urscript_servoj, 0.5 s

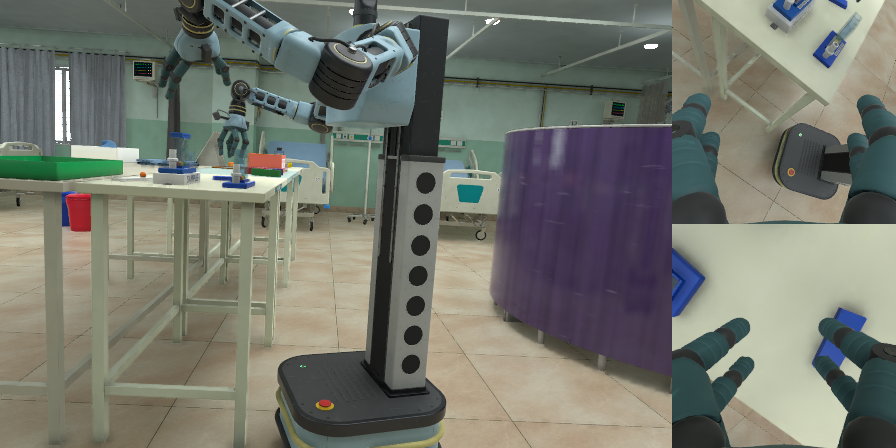R joints -37 60 50 109 -103 99 -121, 336 -514 883, 12 11 -99, 46 -89 -4, 54, tips 19 -35 131, 19 35 131, -19 35 131, -19 -35 131. L joints 53 47 -32 100 -73 88 -110, 479 130 1037, 0 -77 -64, -90 -27 33, 112, tips 19 66 131, 19 -66 131, -19 -66 131, -19 66 131. Torso joints 645. Base. Camera 510 1274 896, -30 -94 -14, -95 30 6
servoj([-0.6450, 1.0543, 0.8768, 1.8955, -1.7992, 1.7232, -2.1072]) # right
rq_move(133) # right
set_thumb([0.019, -0.035, 0.131]) # right
set_index([0.019, 0.035, 0.131]) # right
set_middle([-0.019, 0.035, 0.131]) # right
set_ring([-0.019, -0.035, 0.131]) # right
servoj([0.9252, 0.8228, -0.5556, 1.7447, -1.2678, 1.5336, -1.9254]) # left
rq_move(0) # left
set_thumb([0.019, 0.066, 0.131]) # left
set_index([0.019, -0.066, 0.131]) # left
set_middle([-0.019, -0.066, 0.131]) # left
set_ring([-0.019, 0.066, 0.131]) # left
set_torso([0.645])
set_base([0.000, 0.000, 0.0000])

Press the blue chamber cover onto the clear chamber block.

servoj([-0.6058, 1.1535, 0.7257, 1.6142, -1.8734, 1.5857, -1.9702]) # right
set_middle([-0.019, 0.036, 0.131]) # right
set_ring([-0.019, -0.036, 0.131]) # right
set_base([0.000, 0.000, 0.0002])
